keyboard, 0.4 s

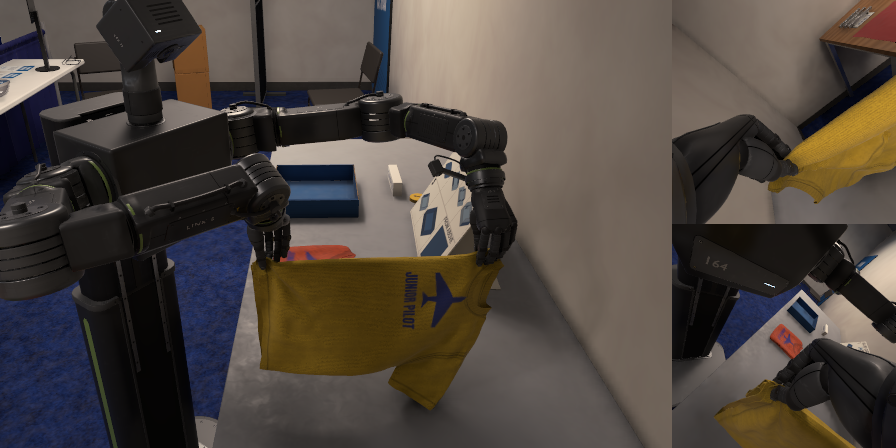R -120 505 839, 1 100 -1, -3 1 100, 0, tips 13 31 105, 18 43 106, 3 43 105, -10 39 102, -23 40 92. L 249 505 849, 1 100 0, -14 0 99, 0, tips 13 -32 106, 18 -46 106, 5 -44 106, -11 -39 103, -23 -40 92. Base. Camera 808, 0 46 89, 100 -1 0

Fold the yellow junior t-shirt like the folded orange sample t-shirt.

R> f35 w35 L> a1 f35 w35 x1
